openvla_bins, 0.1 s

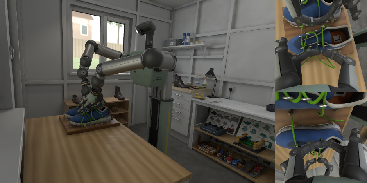R -315 100 1138, 26 96 11, 77 -27 58, 0, tips 0 -8 131, 23 86 142, 0 6 133, -23 87 141. L -283 110 1061, -26 71 66, 94 2 34, 3, tips 0 12 128, 23 -93 137, 0 -9 129, -23 -92 137. Base. Camera 1216, 5 -98 -17

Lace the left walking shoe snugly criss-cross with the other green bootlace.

127 126 129 132 131 132 0 128 128 128 128 128 128 128 128 128 128 125 129 128 128 128 128 128 128 34 128 128 128 128 125 126 128 129 128 128 129 128 128 128 128
